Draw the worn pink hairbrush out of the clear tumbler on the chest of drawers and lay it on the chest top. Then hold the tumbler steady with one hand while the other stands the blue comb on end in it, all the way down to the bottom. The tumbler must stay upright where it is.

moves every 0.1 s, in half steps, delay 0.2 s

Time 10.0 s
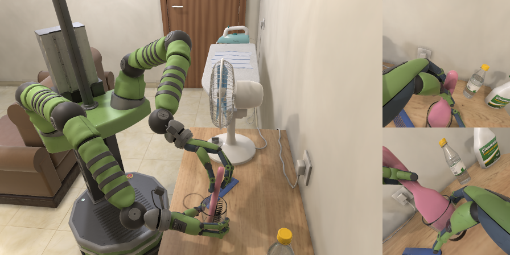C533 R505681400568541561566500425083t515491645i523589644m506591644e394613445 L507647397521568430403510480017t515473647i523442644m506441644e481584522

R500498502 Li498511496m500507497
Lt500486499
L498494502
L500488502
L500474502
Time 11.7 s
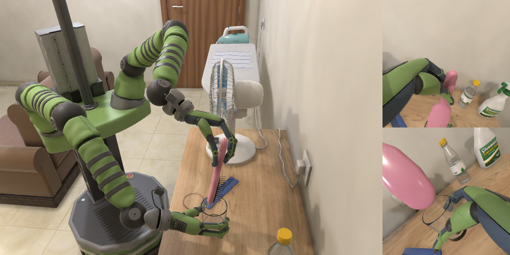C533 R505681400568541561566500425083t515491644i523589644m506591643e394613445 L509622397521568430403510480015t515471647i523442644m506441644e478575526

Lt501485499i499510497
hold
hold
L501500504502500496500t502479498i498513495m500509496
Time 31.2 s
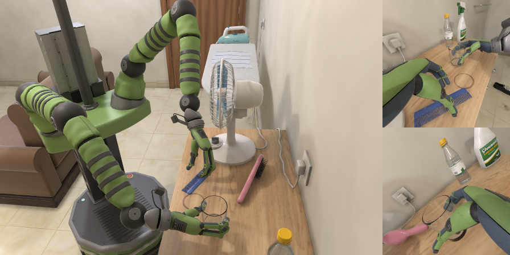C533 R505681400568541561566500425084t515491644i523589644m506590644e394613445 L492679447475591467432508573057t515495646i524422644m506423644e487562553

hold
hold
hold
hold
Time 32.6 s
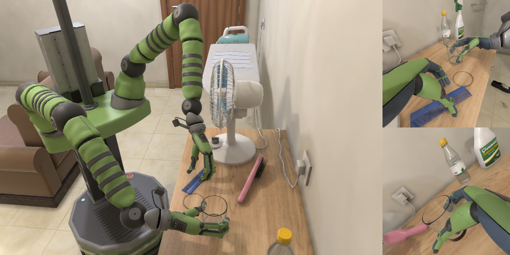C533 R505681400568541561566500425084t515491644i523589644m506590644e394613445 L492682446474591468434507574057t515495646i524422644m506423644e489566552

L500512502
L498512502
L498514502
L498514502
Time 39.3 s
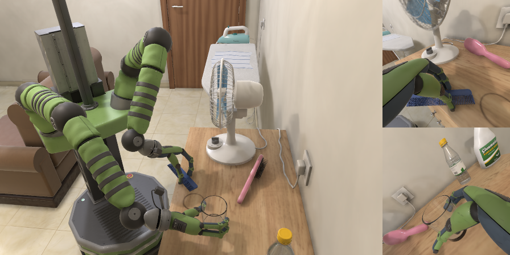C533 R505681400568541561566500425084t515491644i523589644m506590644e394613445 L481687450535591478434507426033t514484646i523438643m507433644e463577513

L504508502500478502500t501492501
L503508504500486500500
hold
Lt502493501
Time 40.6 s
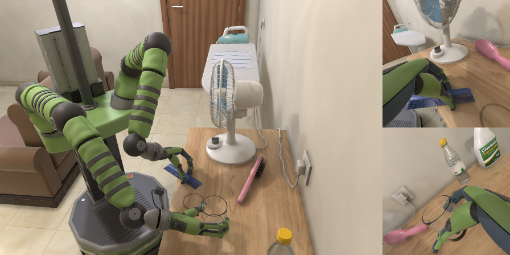C533 R505681400568541561566500425084t515491644i523589644m506590644e394613445 L482687450538591484446507416032t515483647i523439643m507433644e462581510

hold
hold
Lt499496500
L500502502t500498500m500502500
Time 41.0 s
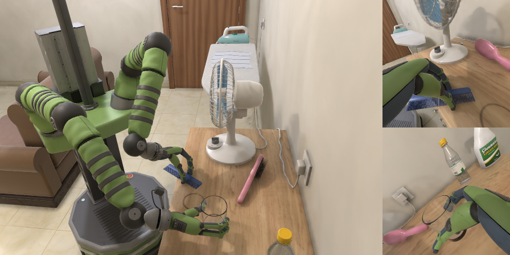C533 R505681400568541561566500425084t515491644i523589644m506590644e394613445 L482687450538591484446507416031t515483647i523439643m507433644e462581510

L500508502500498500500t500501500m500499500
L500510502i500499500
Lt500502500i500498500m500498500
Lt500502500i500497500m500497501
Lt500503500i500497500m500496501
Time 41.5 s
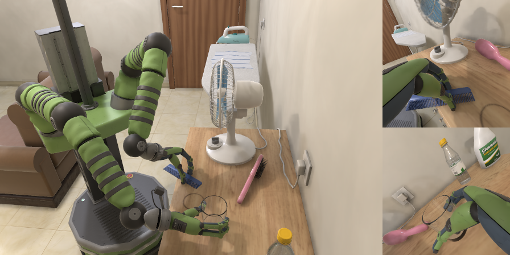C533 R505681400568541561566500425084t515491644i523589644m506590644e394613445 L482687450538591484447507416033t515484647i523439643m507433643e462581510

hold
Lt499503500
L500502502t499504500m500498501
L500494502
L498484504498500502500t499504500m499498501
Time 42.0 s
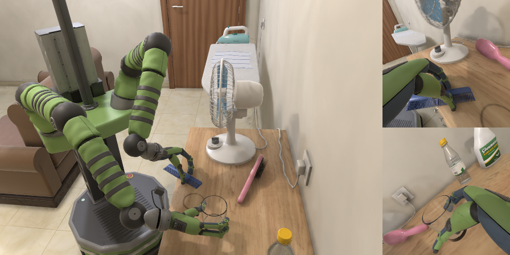C533 R505681400568541561566500425084t515491644i523589644m506590644e394613445 L482687450538591484447507416037t516484647i523436643m507430644e462581510

L493472509496500503500t499504500
L485462520489498507500t499502500m500501500
L478460534483498510500t500499499i500497500m500502499
L468466548474498515500i500496500
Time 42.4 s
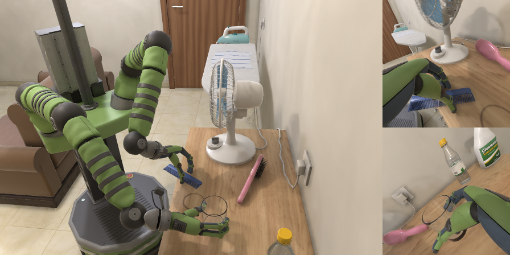C533 R505681400568541561566500425084t515491644i523589644m506590644e394613445 L482685451537591483447505415042t515489647i523436643m506428645e463580511

L460476562467498520500i500496501
L453484571461498523500m500501500
L449488574459498525500
L451492575458498527500
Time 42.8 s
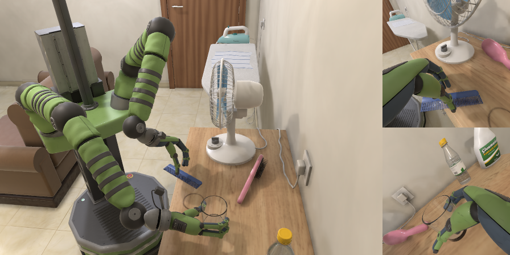C533 R505681400568541561566500425084t515491644i523589644m506590644e394613445 L477681457530591470448490415041t515486646i523431644m506430644e466570520

L451496573458498527500
L458502565460496527500
L463508556462494530500
L473516543464490532500
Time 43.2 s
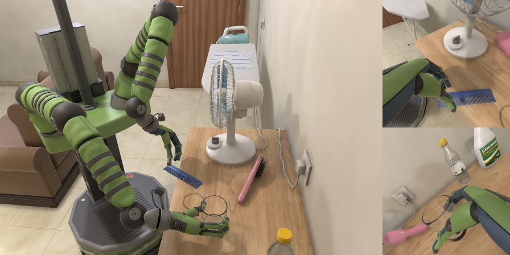C533 R505681400568541561566500425084t515491644i523589644m506590644e394613445 L469679467519585450452464420040t515486646i523431644m506431644e470559535

L482522534466486534500
L487528525468484534500
L491530521470482535500
L492534519470482535500
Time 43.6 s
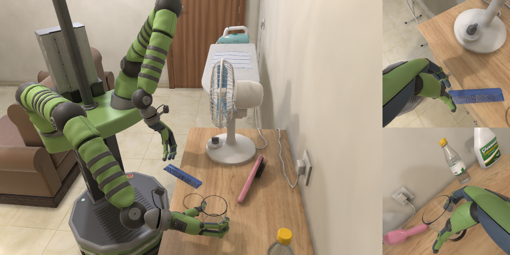C533 R505681400568541561566500425084t515491644i523589644m506590644e394613445 L464681473509575435464441427040t515486646i523431644m506431644e473555546

L494534517470482535500
L494532517472482533500
L492530515474484531500
L492524515479488526500
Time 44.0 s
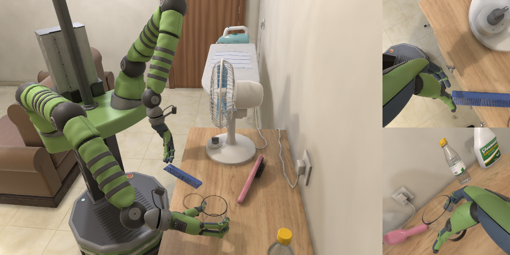C533 R505681400568541561566500425084t515491644i523589644m506590644e394613445 L463687475503563422485423437040t515486646i523431644m506431644e479556552

L493518511483490520500
hold
hold
hold
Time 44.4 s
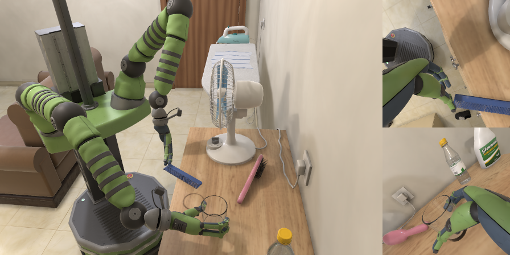C533 R505681400568541561566500425084t515491644i523589644m506590644e394613445 L462689476500556417498417444040t515486646i523431644m506431644e483559554

L496500501
hold
L498500502
Lt500499500i500501500m500501500
L500498498t500495500i500505500m500505500
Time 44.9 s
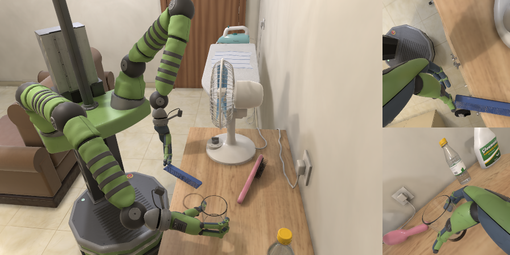C533 R505681400568541561566500425084t515491644i523589644m506590644e394613445 L462690476500555416500416445040t515486646i523431644m506431644e485560555

L503498494500498500500m500505500
L504498486500496500500t500495500i500505500m500505500
L507500479500494500500t500495500i500505500m500505500
L510500471500490500500t500495500i500505500m500505500
L515500463500488500500t500495500i500505500m500506500
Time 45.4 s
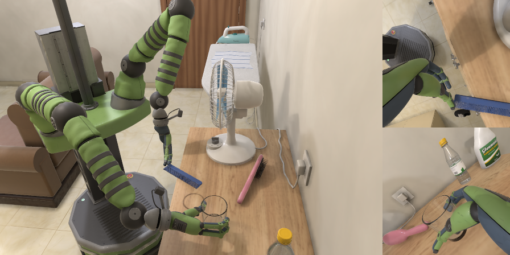C533 R505681400568541561566500425084t515491644i523589644m506590644e394613445 L462690475501555416500416445030t515481647i523436644m506436644e485560555

L515498463500488500500t500495500i500505500m500506500
L514498467500490500500t499495500i500505500m500506500
L509498475498492500500t499495500i500505500m500506500
L506498483t500496500i500505500m500506500
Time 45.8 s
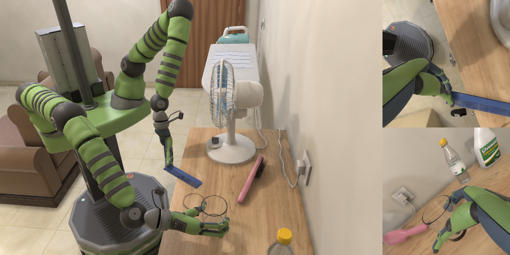C533 R505681400568541561566500425084t515491644i523589644m506590644e394613445 L464690470505555416503416445017t515475647i523442644m506443644e484561552

Lt500496500i500505500m500506500
Lt500501500i500505500m500503500
Li500506500m500500499
Li500506500
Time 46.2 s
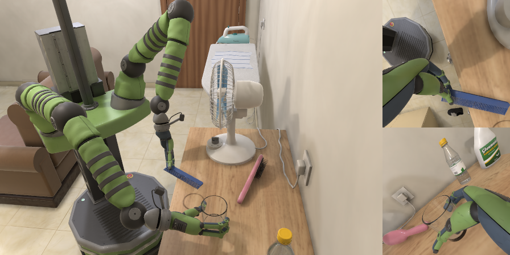C533 R505681400568541561566500425084t515491644i523589644m506590644e394613445 L466690467508554416505416446006t515471647i523449644m506450645e484562550

Lt501493500i499503498m500504499
Lt501486499i499505496m500506498
Lt502481499i498507495m500507497
hold
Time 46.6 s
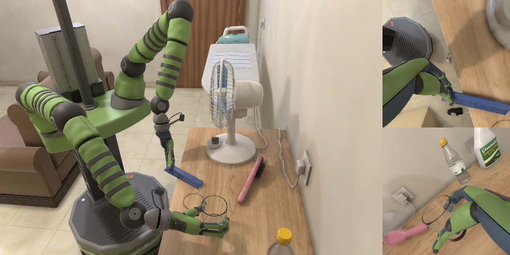C533 R505681400568541561566500425084t515491644i523589644m506590644e394613445 L466690467508554416505416446005t515472647i523454644m506450644e484562550

L498496502t502482499i498509496m499508497
L498492502
L498480502m499509496e495490509
L498464502e488478519
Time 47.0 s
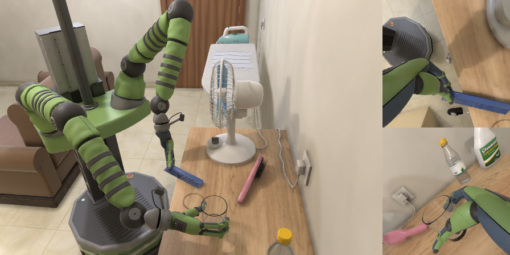C533 R505681400568541561566500425084t515491644i523589644m506590644e394613445 L466690466508554416505416446002t514469647i523454643m507451644e484562550

L498442502e478464534
L498420502e472452547
L498410502e471450557
L498408500
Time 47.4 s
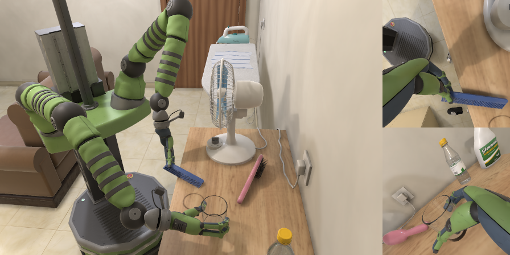C533 R505681400568541561566500425084t515491644i523588644m506590644e394613445 L466684467508554416505416446001t514468647i523453644m506452645e481557554

L498422502
L498440500
L498460502
hold
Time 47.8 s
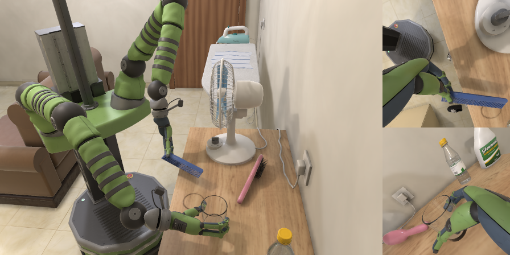C533 R505681400568541561566500425084t515491644i523589644m506590644e394613445 L466672467508554416505416446001t514468647i523453644m506452645e478551561

L498490500500500500500
hold
hold
hold
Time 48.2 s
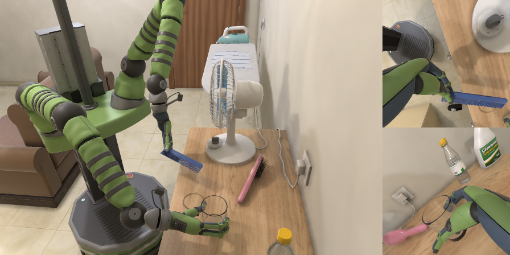C533 R505681400568541561566500425084t515491644i523589644m506590644e394613445 L466667467508554416505416446001t514468647i523453644m506452645e477550564

L500494500498496502500
L502490496498492504500
L505482491493484509500
L508474485490476515500
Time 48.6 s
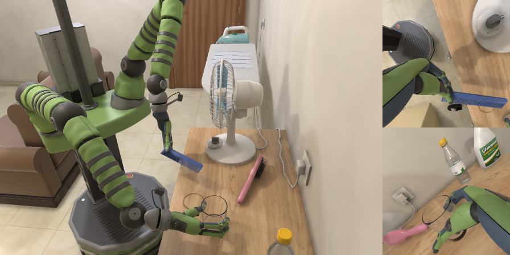C533 R505681400568541561566500425084t515491644i523589644m506590644e394613445 L466667466509554416506416446001t514468647i523453644m506452645e477550564

L508466481486468518500t503484499i497509496m500509495
L511458477483462522500
L511454473481460524500
L514452471481458526500
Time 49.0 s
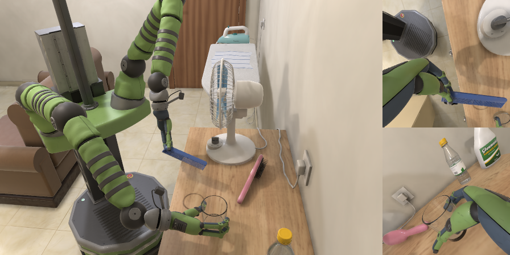C533 R505681400568541561566500425084t515491644i523589644m506590644e394613445 L468663464516551415519414452001t514468647i523453644m507452645e476549566

L514452471481458526500
L514454471481458526500
L514452471481458526500
L514452471481458526500
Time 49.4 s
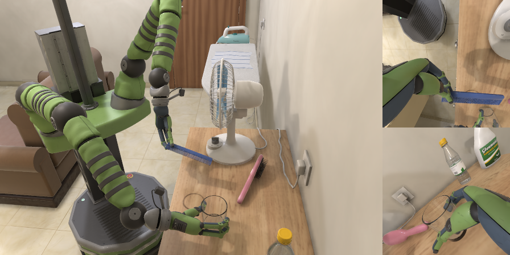C533 R505681400568541561566500425084t515491644i523589644m506590644e394613445 L471655459530544416542414470001t515468647i523452644m507452644e474546568

L512452469481458526500
L512452469481458526500
L512452469481458526500
L514450469481458526500
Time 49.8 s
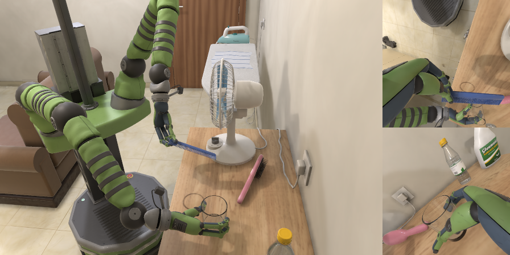C533 R505681400568541561566500425084t515491644i523589644m506590644e394613445 L474649455541541419557419487001t515468647i523452644m507452644e471545569

L514450469481458526500
L514452469481458526500
L514450469481458526500i498509496m499509494
L514450467481458526500
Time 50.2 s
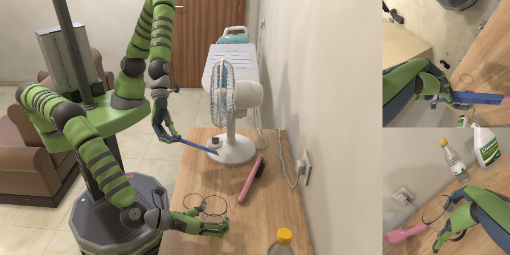C533 R505681400568541561566500425084t515491644i523589644m506590644e394613445 L477641450553540426568427509001t515468647i523452644m507452644e467542569

L516450466481458526500
L519454458478460528500
L522458450478464532500
L528464439476468533500
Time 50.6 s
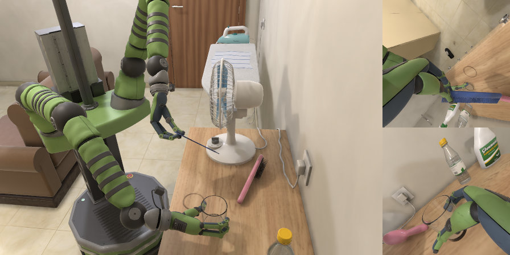C533 R505681400568541561566500425084t515491644i523589644m506590644e394613445 L481634446563541435573439532001t515468647i522452644m507453644e460539566

L533468431475472537500
L536474424475474537500
L538474420473476539500
L538476416473476539500
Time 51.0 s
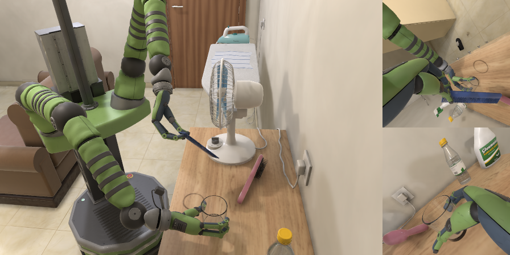C533 R505681400568541561566500425084t515491644i523588644m506590644e394613445 L485629436566546441575458551001t515468647i522452644m507453644e455538561

L538476416473478541500
L538476416473478541500
L540476418473478541500
L540476418471478539500
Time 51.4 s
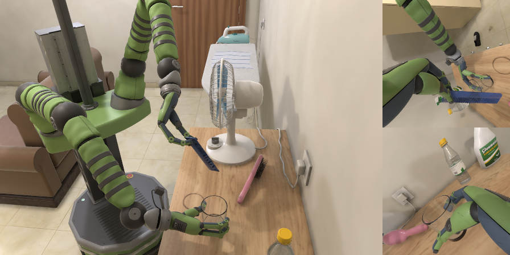C533 R505681400568541561566500425084t515491644i523589644m506590644e394613445 L491626424564552443574482565001t515468647i522452644m507453644e459543553

L540476418471478539500
L538476418473478539500
L536478424475480537500e530548449
L532482433478482532500e530546455
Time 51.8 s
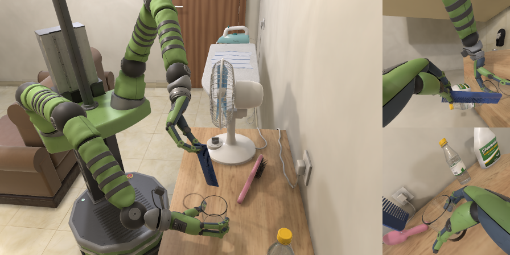C533 R505681400568541561566500425084t515491644i523589644m506590644e394613445 L497623411559556442566508575001t515468647i522452644m507453644e463548545

L524484449481486524500
L517488464486490518500
L509490479
hold
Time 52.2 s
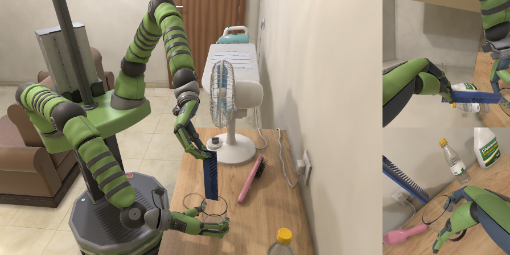C533 R505681400568541561566500425084t515491644i523588644m506590644e394613445 L502621400554560441556527579001t515468647i522452644m507453644e467555539

hold
Lt502484498i499508496
hold
hold
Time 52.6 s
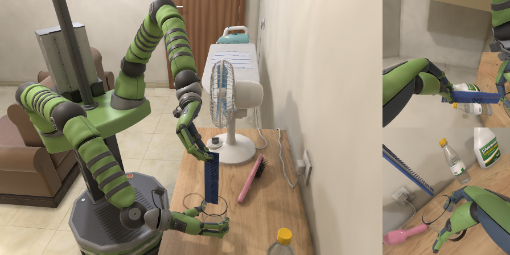C533 R505681400568541561566500425084t515491644i523589644m506590644e394613445 L503620398553560440553531579001t515468647i522452644m507453644e468557537

L498504502500500496500
L500512502501502494500
L500524502501504492500
L502536502501506490500
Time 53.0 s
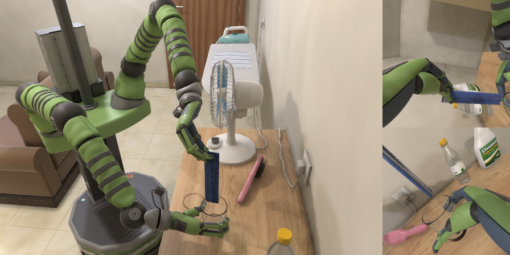C533 R505681400568541561566500425084t515491644i523589644m506590644e394613445 L503620398554560440554530579001t515468646i523452644m507452644e468557537

L502550502503506490500
L500562502
L498570500
L498572502500502498500
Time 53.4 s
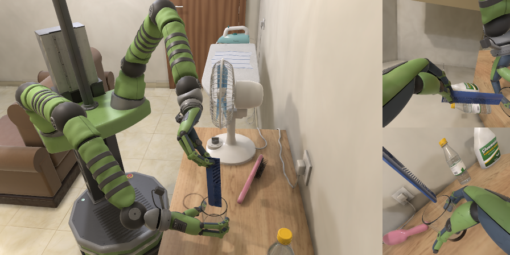C533 R505681400568541561566500425084t515491644i523589644m506590644e394613445 L504626398555558439557527577001t515468646i523452644m507452644e468558535

L498570500
L498566502
L498556502
L498546502
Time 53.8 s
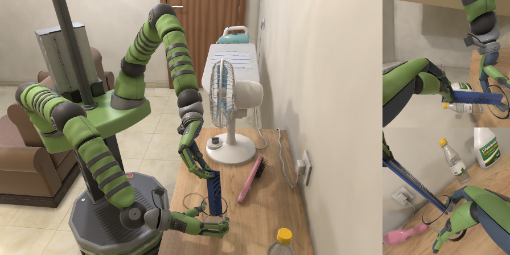C533 R505681400568541561566500425084t515491644i523589644m506590644e394613445 L504637398555557439558526577001t515468646i523452644m507452644e468561531

L500532502
L498524502
L498514502
L498508502
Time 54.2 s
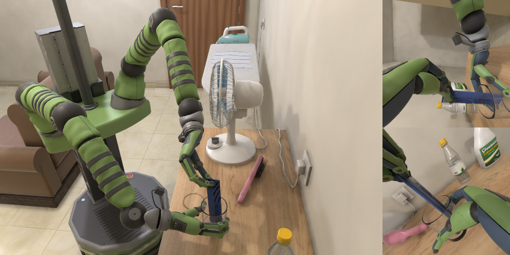C533 R505681400568541561566500425084t515491644i523589644m506590644e394613445 L504645398555557439559526577001t515468646i523452644m507452644e468564528

hold
hold
hold
hold
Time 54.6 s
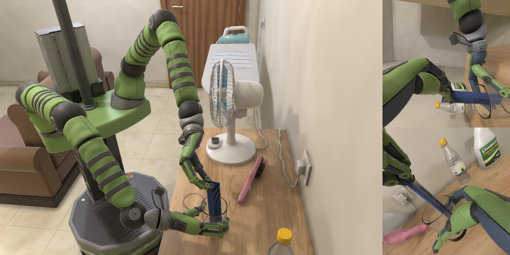C533 R505681400568541561566500425084t515491644i523589644m506590644e394613445 L504647398555557439559526577001t515468646i523452644m507452644e468565527

Lt501492500i499504499m499505498
Lt501500500i500501500m500501500
Lt500501500i500499500m500499500
Lt500502500i500499499m500498499
Lt500502500i500498499m500498499
Lt500503500i500497499m500497499
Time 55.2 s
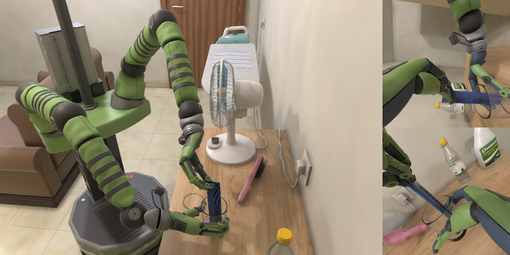C533 R505681400568541561566500425084t515491644i523589644m506590644e394613445 L504647398555557439559526577004t516470646i524451645m507451644e468565527

Lt500509500i500490500m500490500
Lt499514500i499486500m500485500
Lt499517499i499483500m500483500
Lt500518499i500483500m499483500
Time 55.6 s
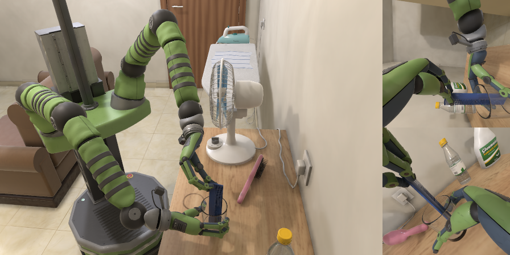C533 R505681400568541561566500425084t515491644i523589644m506590644e394613445 L504647398555557439559526577012t516474646i524446643m507447643e468565527

Lt500511499
Li500494500
Lt500501500
hold
